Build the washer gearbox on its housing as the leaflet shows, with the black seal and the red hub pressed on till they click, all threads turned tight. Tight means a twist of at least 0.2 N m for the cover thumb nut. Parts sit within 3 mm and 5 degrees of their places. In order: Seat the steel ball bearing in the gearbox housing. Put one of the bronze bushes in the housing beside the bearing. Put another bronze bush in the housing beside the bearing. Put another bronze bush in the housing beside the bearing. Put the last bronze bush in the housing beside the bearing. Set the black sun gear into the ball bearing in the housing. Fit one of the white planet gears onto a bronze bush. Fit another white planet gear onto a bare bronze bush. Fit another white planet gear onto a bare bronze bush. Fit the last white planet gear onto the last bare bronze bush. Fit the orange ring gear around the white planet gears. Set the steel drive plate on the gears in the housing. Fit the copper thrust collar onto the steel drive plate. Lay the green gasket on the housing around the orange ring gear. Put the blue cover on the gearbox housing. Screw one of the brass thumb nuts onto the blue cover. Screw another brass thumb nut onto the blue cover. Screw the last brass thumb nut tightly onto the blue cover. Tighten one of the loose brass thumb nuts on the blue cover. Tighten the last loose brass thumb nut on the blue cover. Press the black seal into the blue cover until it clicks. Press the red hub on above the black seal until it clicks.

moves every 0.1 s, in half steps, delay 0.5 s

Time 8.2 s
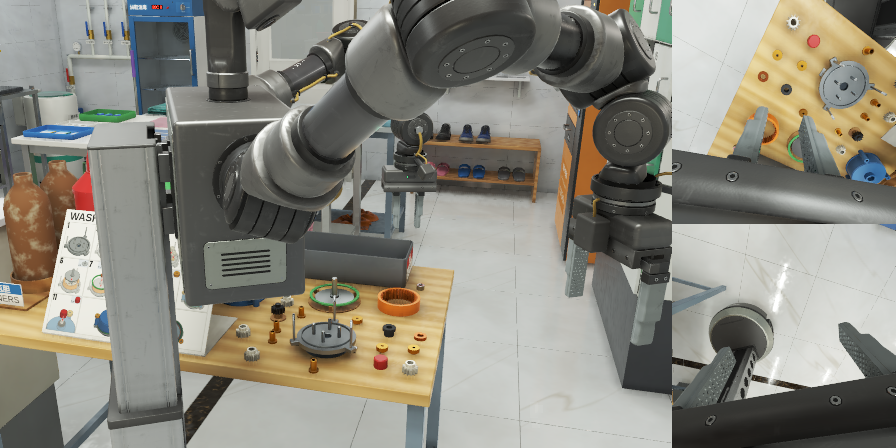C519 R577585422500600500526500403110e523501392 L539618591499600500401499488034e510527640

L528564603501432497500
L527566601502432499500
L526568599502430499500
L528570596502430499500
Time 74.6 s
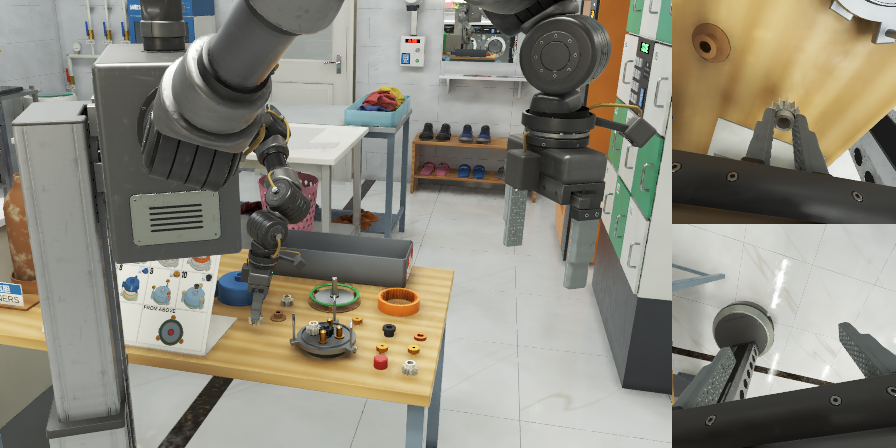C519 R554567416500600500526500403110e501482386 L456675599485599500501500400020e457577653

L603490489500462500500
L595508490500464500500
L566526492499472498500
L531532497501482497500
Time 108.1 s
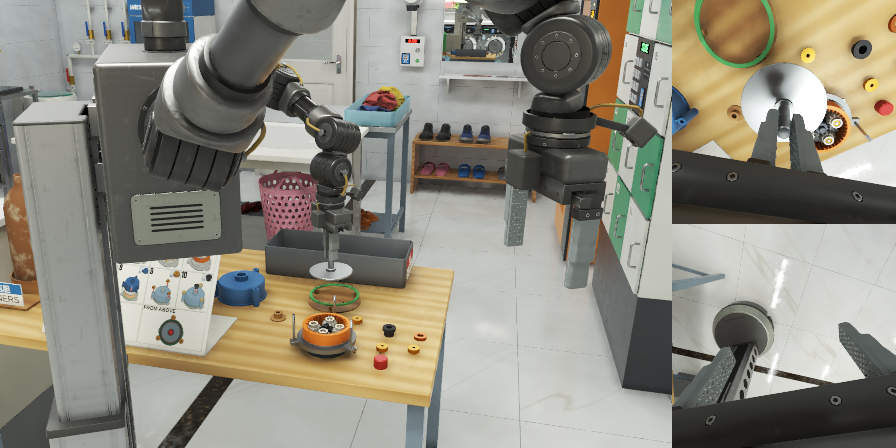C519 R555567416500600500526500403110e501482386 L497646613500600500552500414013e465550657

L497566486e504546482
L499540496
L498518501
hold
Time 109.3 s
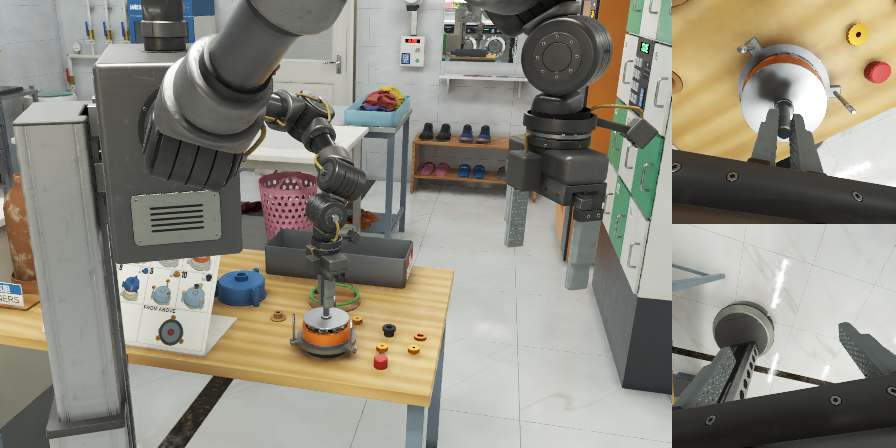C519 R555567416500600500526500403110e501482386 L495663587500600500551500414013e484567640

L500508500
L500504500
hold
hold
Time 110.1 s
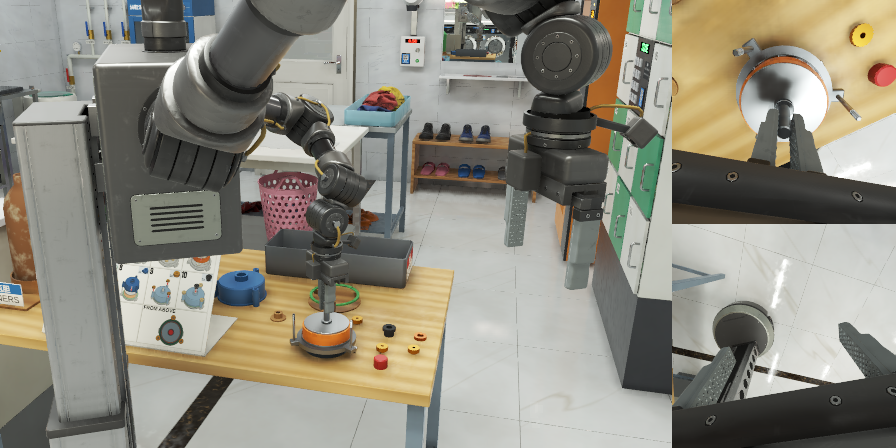C519 R555567416500600500526500403110e501482386 L495667587500600500551500414013e483569640

hold
hold
hold
hold
L500478500
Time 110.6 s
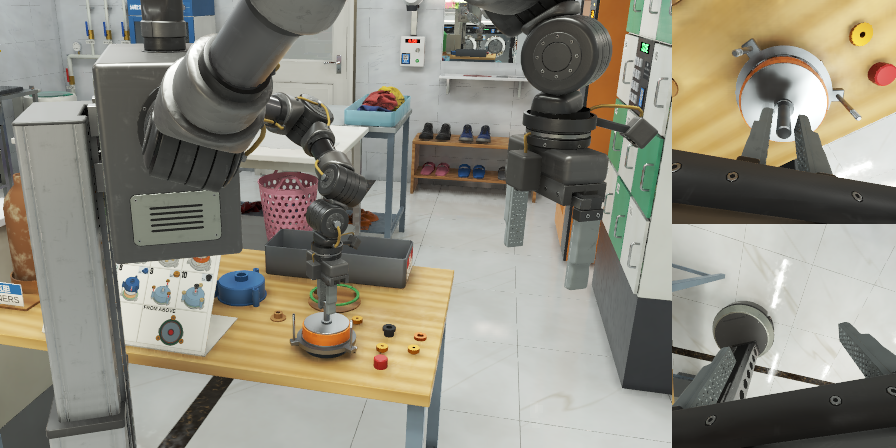C519 R555567416500600500526500403110e501482386 L495667587500600500551500414032e483569640

L504452500
L520424503
L537422507
L567458513
L588510518500498500500
L601548518e526516471
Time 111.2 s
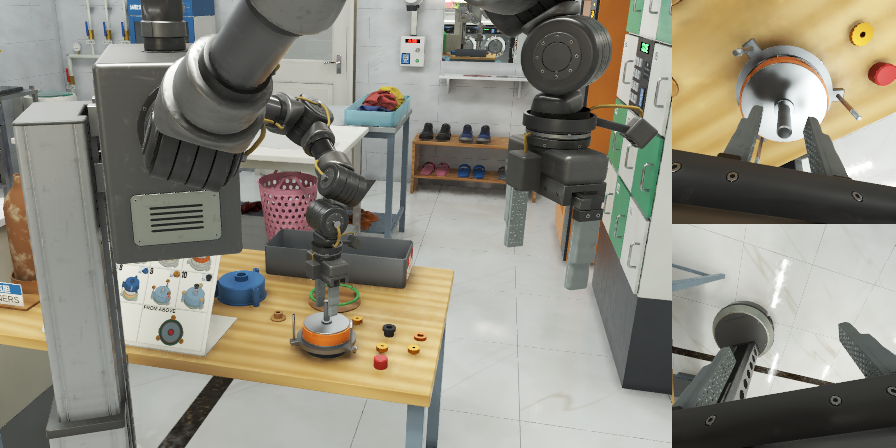C519 R555567416500600500526500403110e501482386 L495666587500600500551500414044e483568640

L603560519e531522463
L603562519
L601560520
L601560520
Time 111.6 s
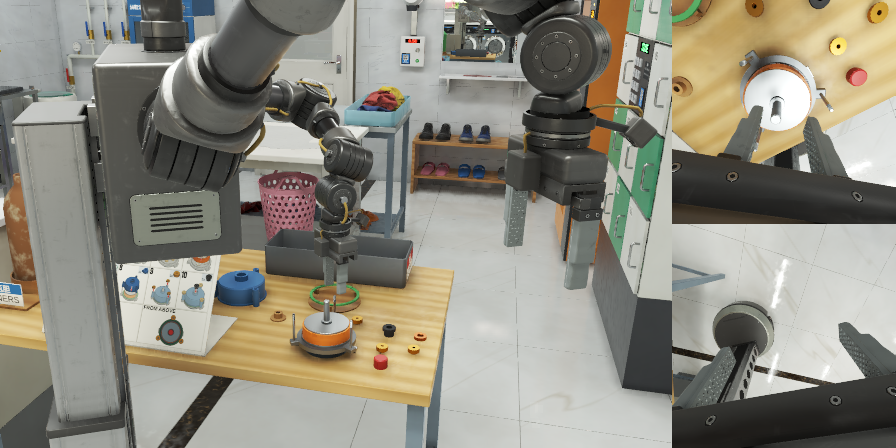C519 R554567416500600500526500403110e501482386 L502653588500600500551500414044e486559641

L599560520
L598562521
L592558517
L571548512
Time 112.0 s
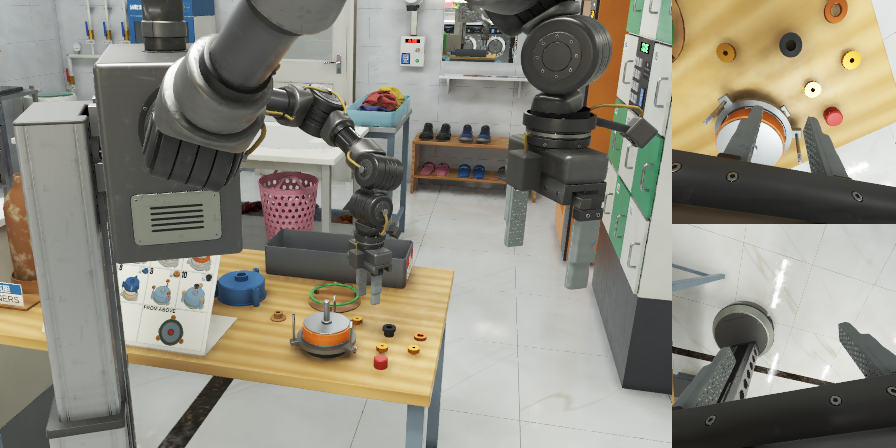C519 R555567416500600500526500403110e501482386 L521663592500600500551500414044e491563634

L546534508
L521518505
hold
hold
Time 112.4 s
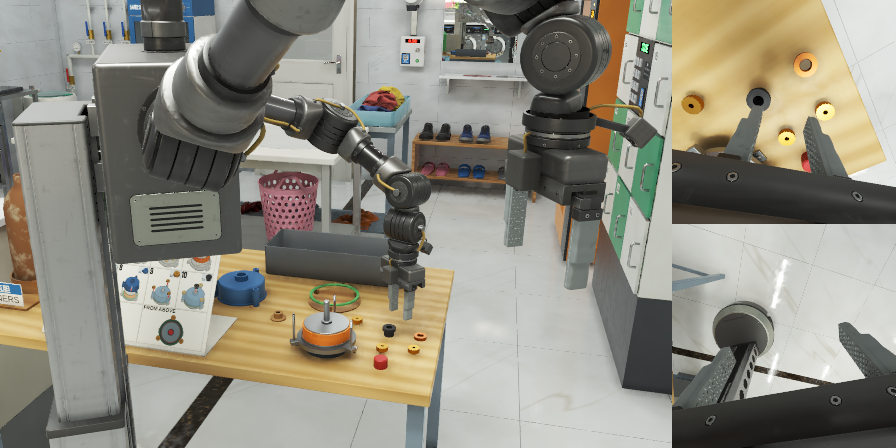C519 R555567416500600500526500403110e501482386 L540674595499600499551500414044e498570622

hold
hold
L501520502
L501538504
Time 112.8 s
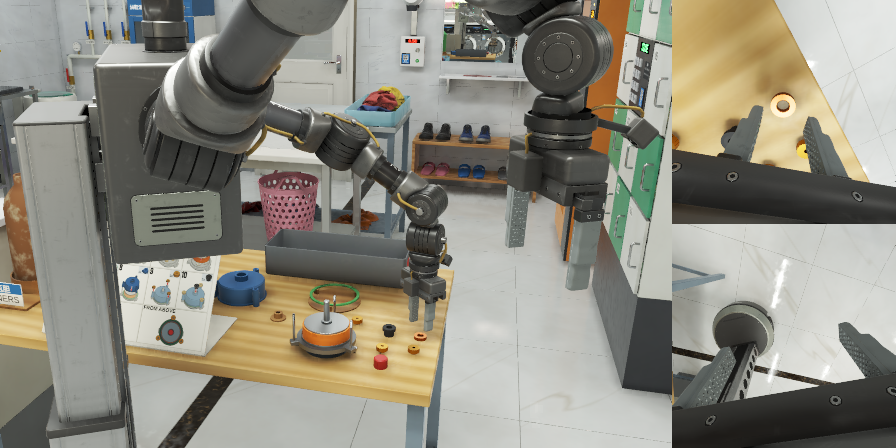C519 R555567416500600500526500403110e501482386 L551681597500600499551500414044e503575610

L499546503
L500534500
L500518500
hold
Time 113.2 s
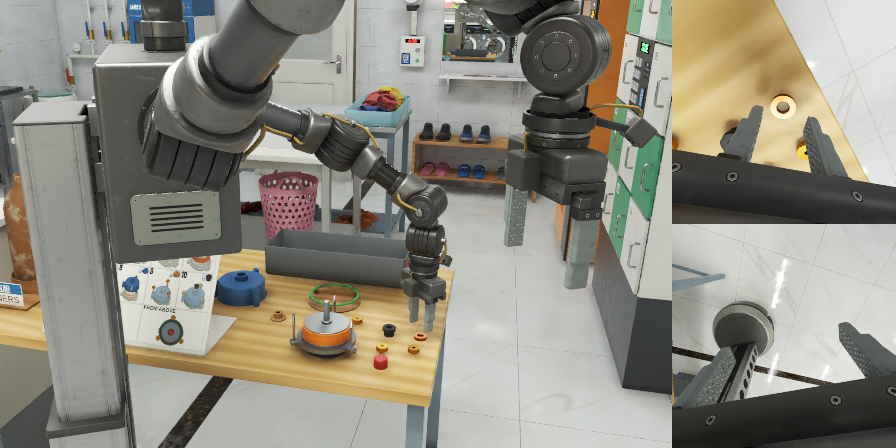C519 R555567416500600500526500403110e501482386 L551682597500600500551500414044e503575610

hold
hold
L501500502500500500460
L501500502500500500460
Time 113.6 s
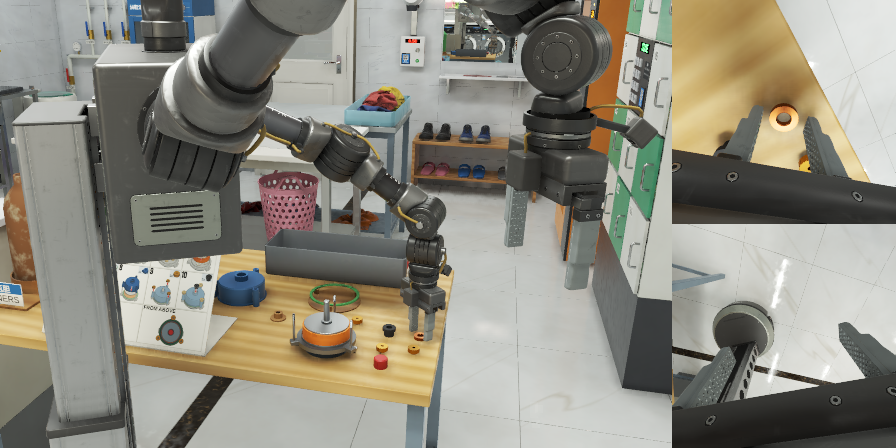C519 R555567416500600500526500403110e501482386 L551689598500600500551500414044e503580604

L500500500500500500460
hold
hold
hold
L494490500
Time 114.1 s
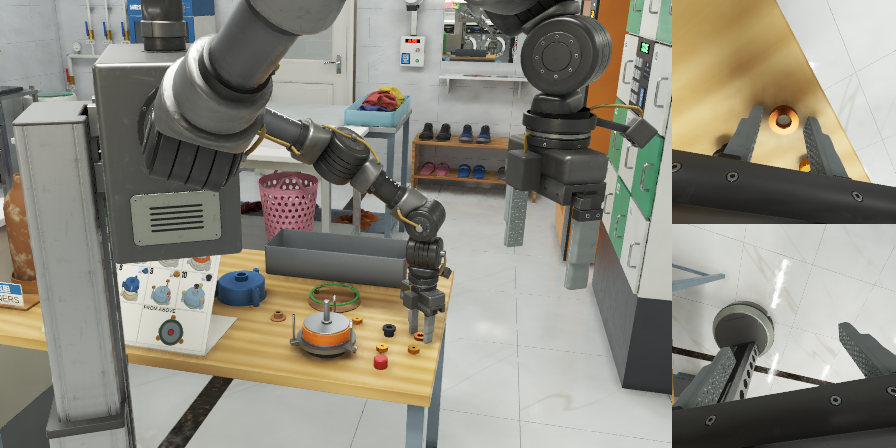C519 R555567416500600500526500403110e501482386 L551689598500600500551500414040e503581604

L487470499
L464446494
L435430486500500500500
L410424482
L399426480
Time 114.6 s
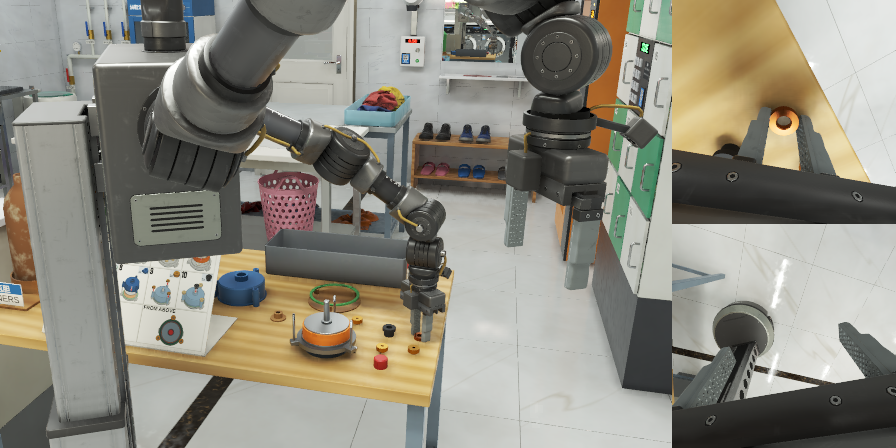C519 R555567416500600500526500403110e501482386 L551690598500600500551500414029e503581604

L392432479
L389436478
L389440478
L387442478
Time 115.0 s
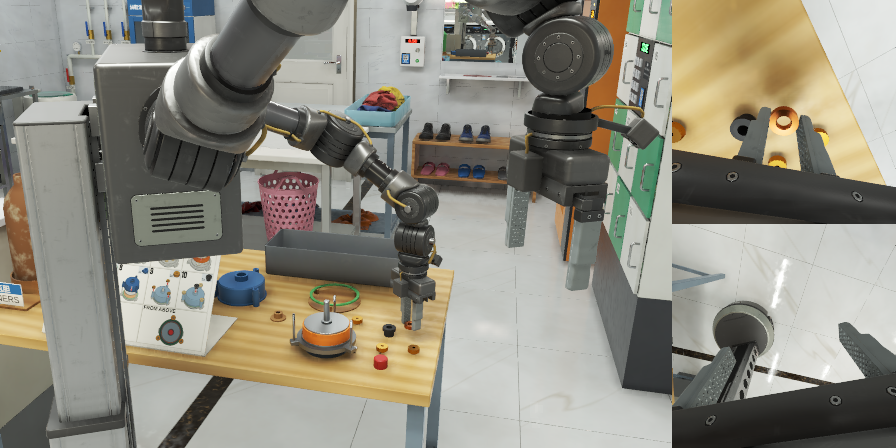C519 R555567416500600500526500403110e501482386 L543679596501600501551500414029e500575617

L387448478e472478534
L387458478e479482525
L406478482
L437502487
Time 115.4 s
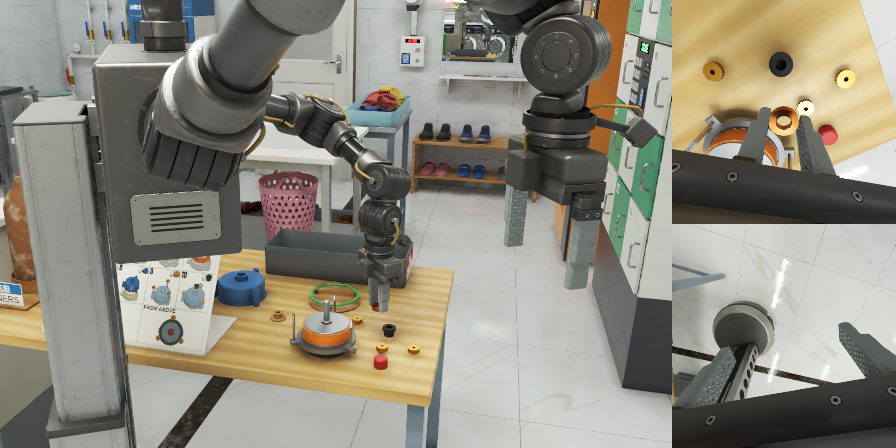C519 R555567416500600500526500403110e501482386 L522666592501600500551500414029e491568633

L467514493
hold
hold
hold
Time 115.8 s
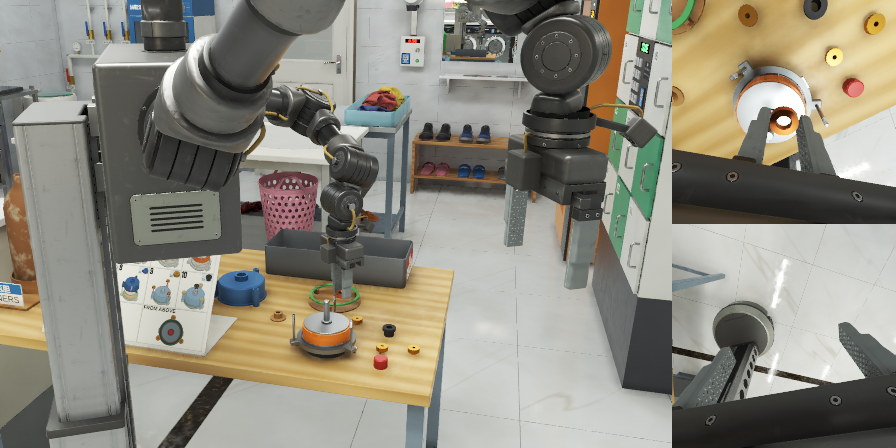C519 R555567416500600500526500403110e501482386 L501657588501600500551500414029e485563641

hold
L500502500
L500506500
L500510500
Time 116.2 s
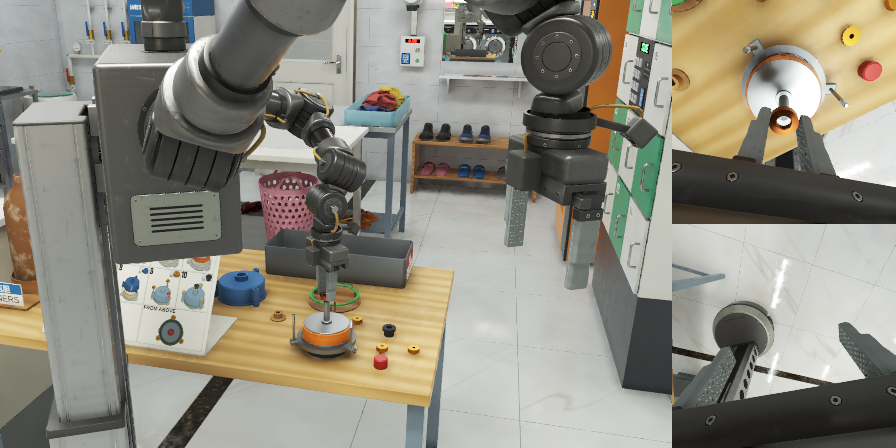C519 R555567416500600500526500403110e501482386 L495658587500600500551500414029e483565641

L500512500
L500512500
L500512500
L498512501
L498512501
L500512500
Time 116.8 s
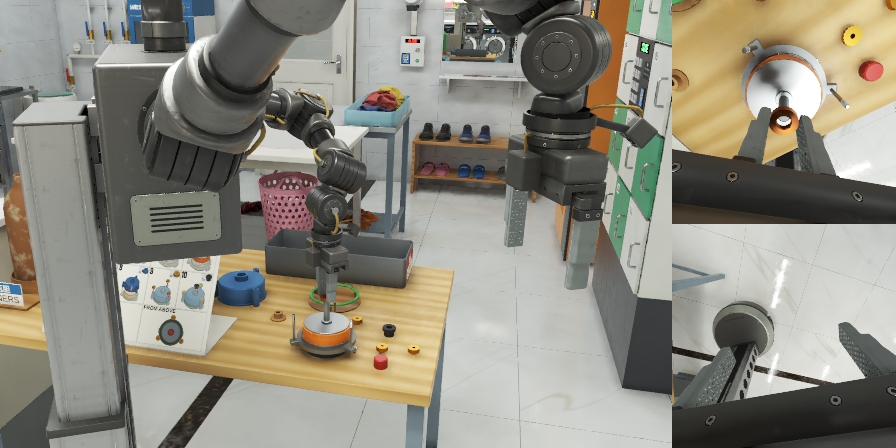C519 R555567416500600500526500403110e501482386 L495659587500600500551500414029e483566641

L500514500
L500514500
L500512500
L500512500
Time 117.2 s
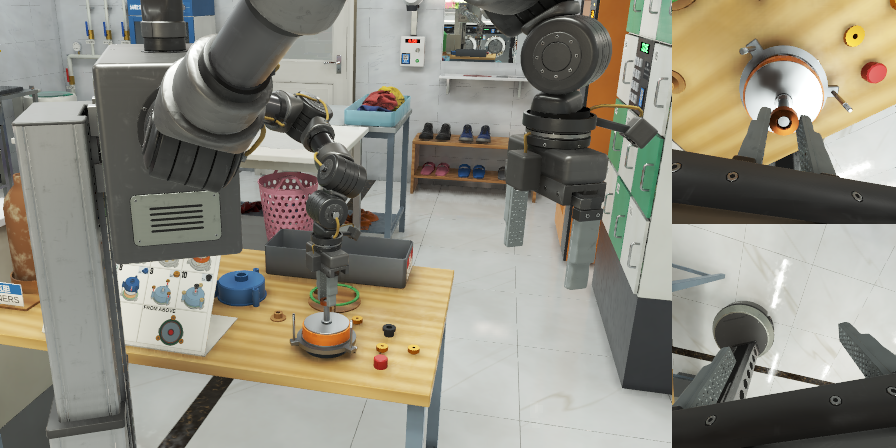C519 R555567416500600500526500403110e501482386 L495662587500600500551500414029e482568641

L500512500
L498514501
L500512500
L500512500
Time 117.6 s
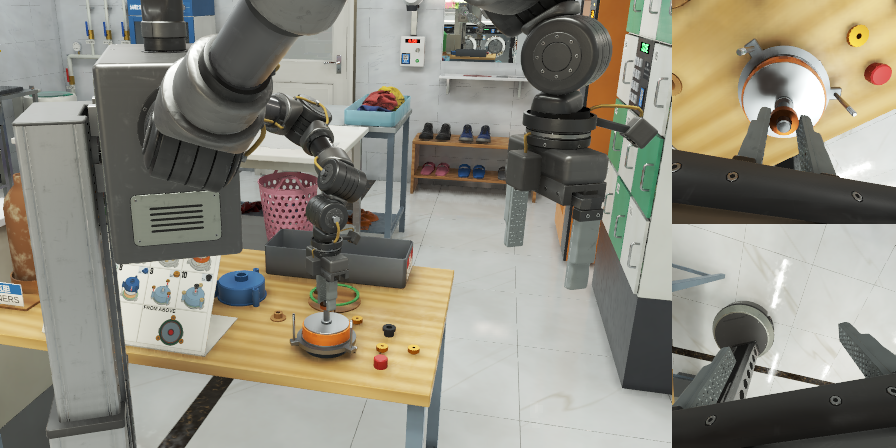C519 R555567416500600500526500403110e501482386 L495665587500600500551500414029e482569641

L500512500
L500512500
L500512500
L500512500
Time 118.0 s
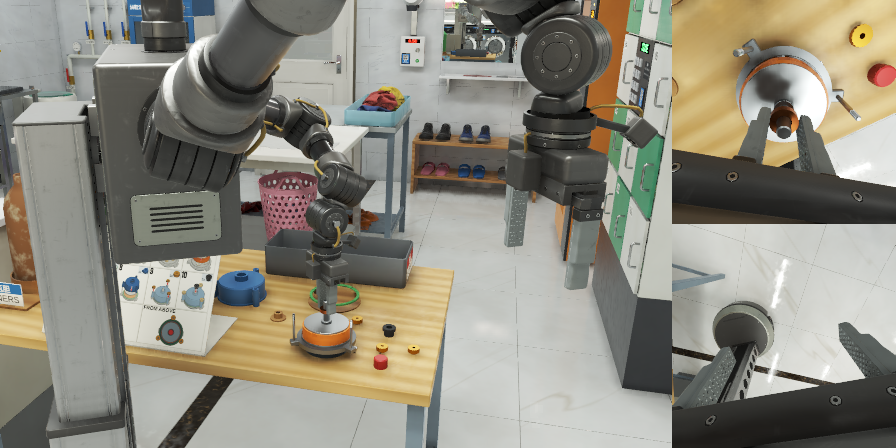C519 R555567416500600500526500403110e501482386 L495667587500600500551500414029e481571640

L500512500
L500512500
hold
hold
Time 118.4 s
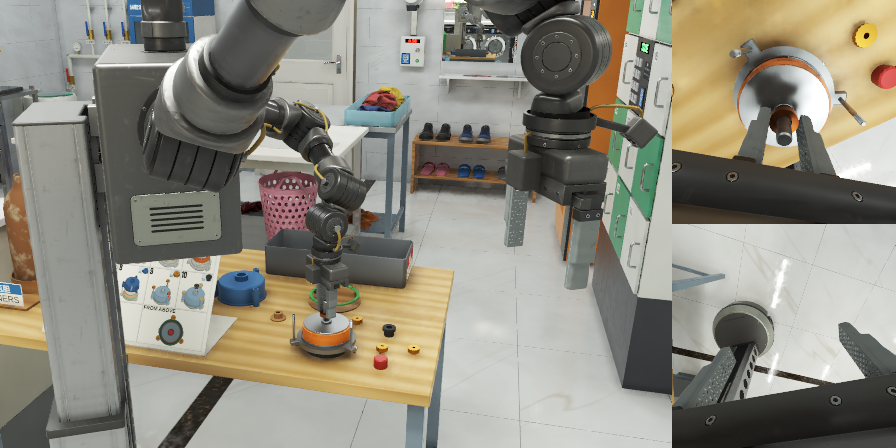C519 R555567416500600500526500403110e501482386 L495669587500600500552500414029e481573640

L500502500500500500511
hold
hold
hold
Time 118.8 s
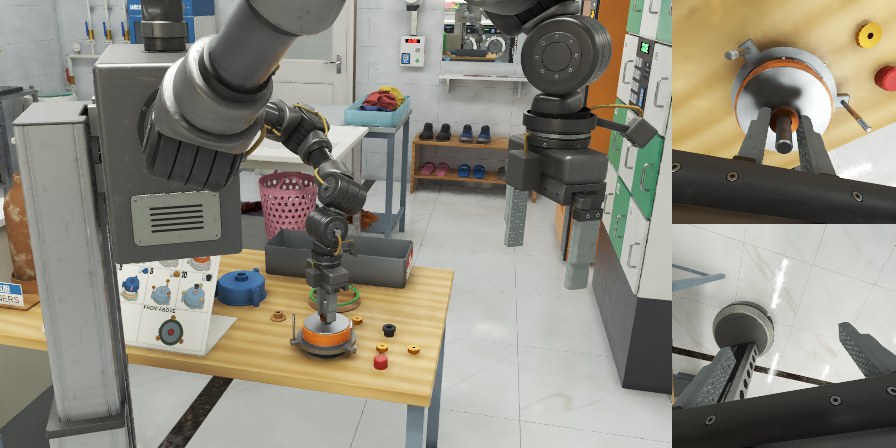C519 R555567416500600500526500403110e501482386 L495672587500600500551500414029e481574640

hold
hold
L498478501
L498454501
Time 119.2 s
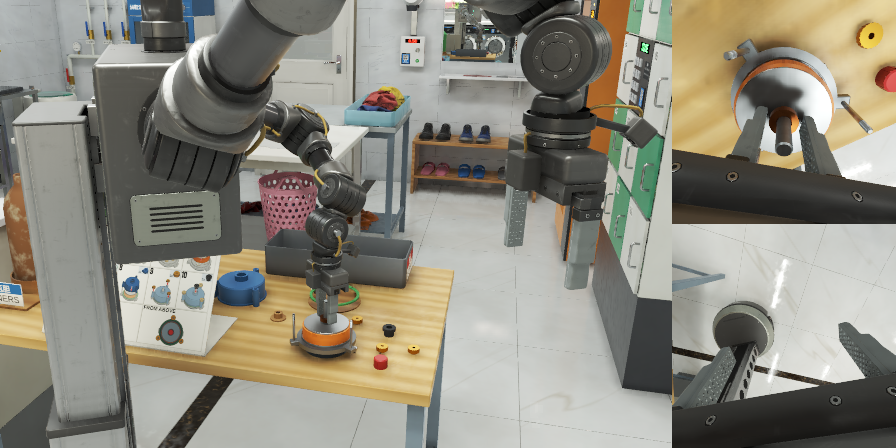C519 R555567416500600500526500403110e501482386 L496672587500600500552500414040e480575640

L501422502
L502402506e523420511
L505390513e525394514
L505398526
L512444549
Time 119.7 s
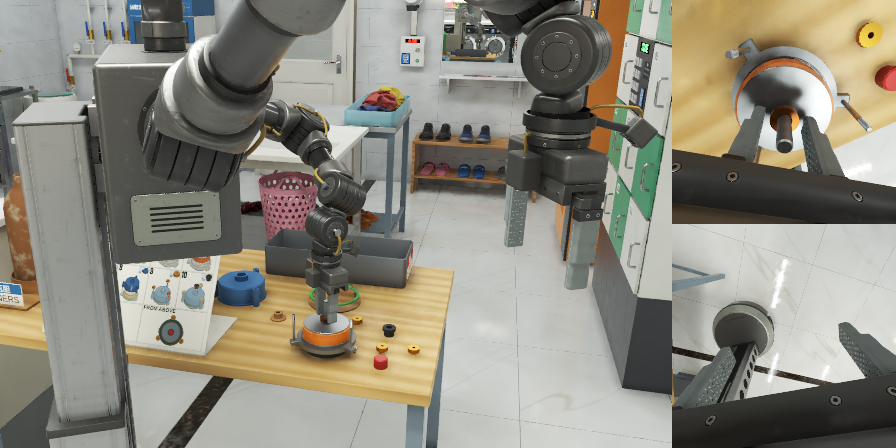C519 R555567416500600500526500403110e501482386 L495670587500600500551500414040e480574640

L517500573
L521544590
L523562590
L522570588
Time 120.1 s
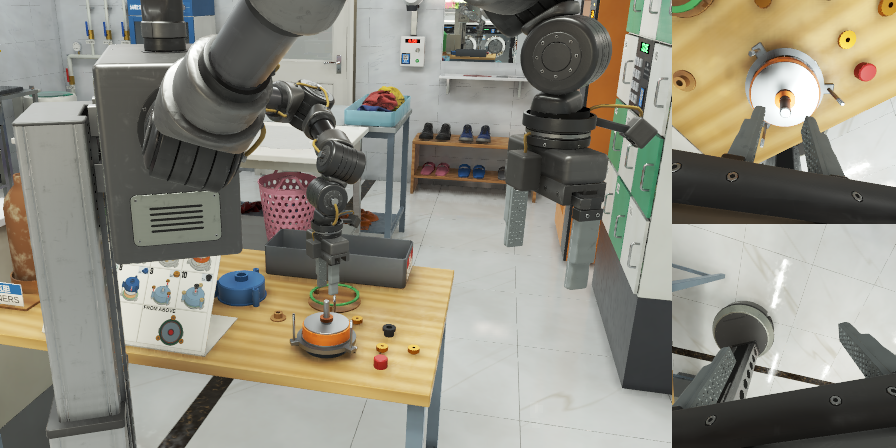C519 R555567416500600500526500403110e501482386 L496652589501600500551500414040e484561642

L524570587
L522568586
L522568586
L521568584
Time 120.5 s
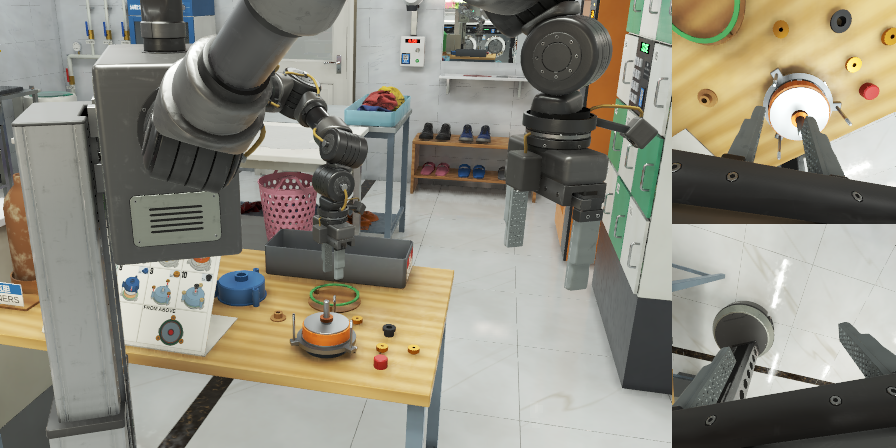C519 R555567416500600500526500403110e501482386 L499652602500600500552500414040e476554650

L521566578
L515552558
L510536537
L504516518
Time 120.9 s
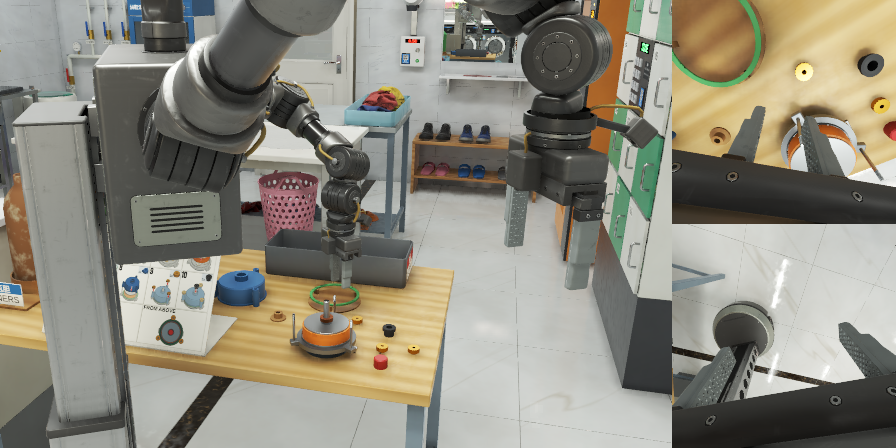C519 R555567416500600500526500403110e501482386 L504665619500600500551500414040e468560653

hold
L500500500
hold
hold
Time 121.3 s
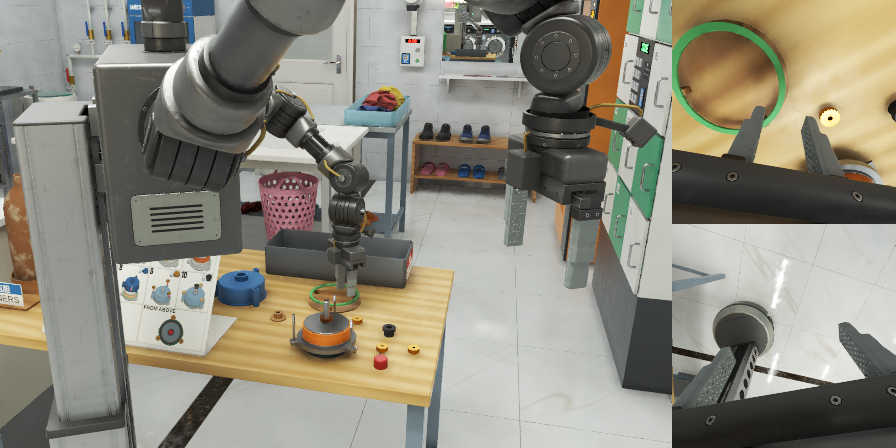C519 R555567417500600500526500403110e501482386 L507677632500600500551500414040e466566653

L502518499500500500482
L502534499
L502540499
L500532500
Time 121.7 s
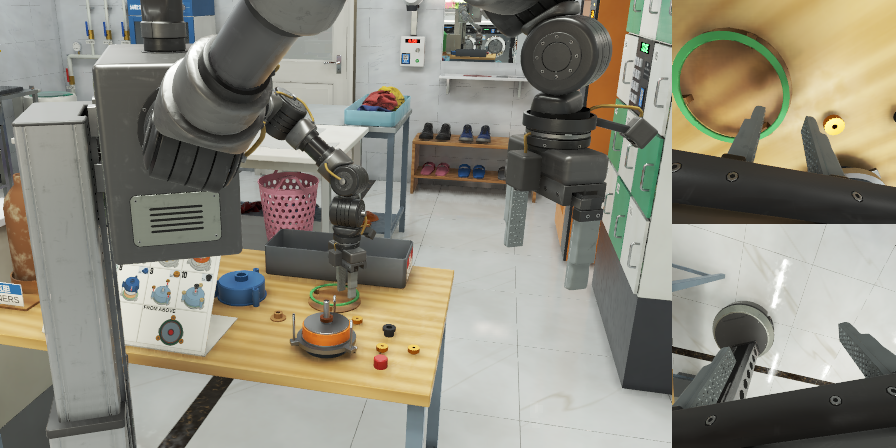C519 R555567416500600500526500403110e501482386 L508678634500600500551500414040e466567652

hold
hold
L501500502
hold
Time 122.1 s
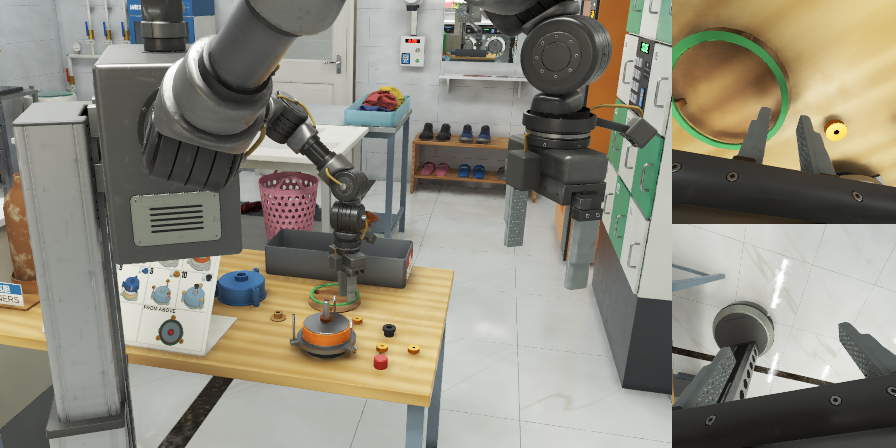C519 R555567416500600500526500403110e501482386 L508682633500600500552500414022e467569651

hold
L500500500500500500478
hold
hold
hold
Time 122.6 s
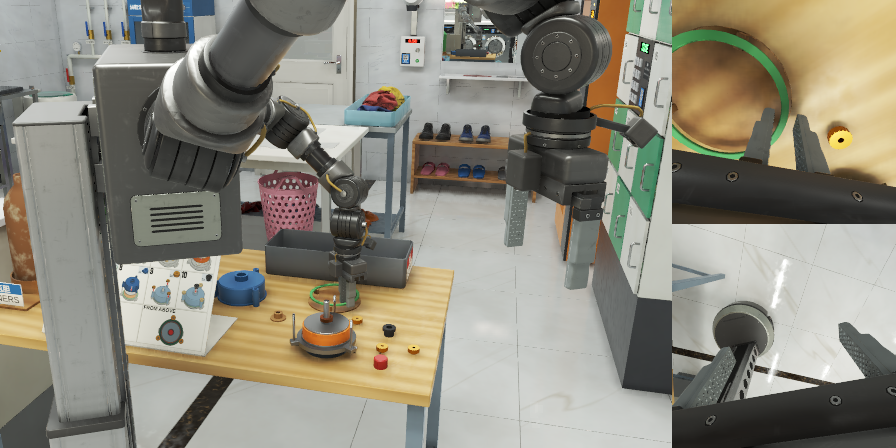C519 R555567416500600500526500403110e501482386 L508685633500600500551500414022e468572650

hold
hold
L500488500
L499468498
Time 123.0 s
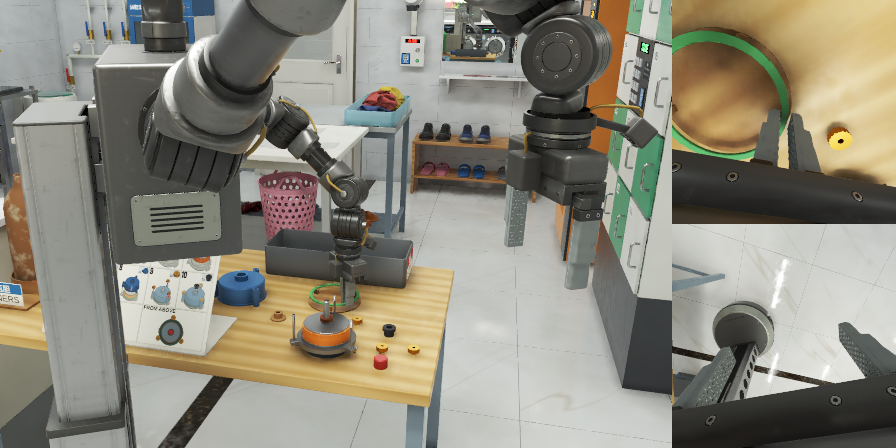C519 R555567416500600500526500403110e501482386 L508686634500600500551500414008e468572650

L499440485
L497418465
L496410444
L495418423
L493434407e531472491
L493448396e545482479
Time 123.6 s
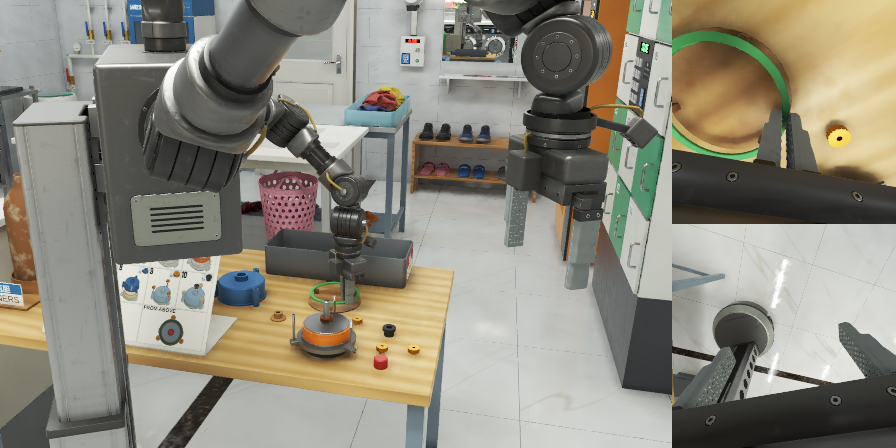C519 R555567416500600500526500403110e501482386 L508683634500600500552500414007e468570651

L491460390e556490468
L492466388
L491472384
L492476383
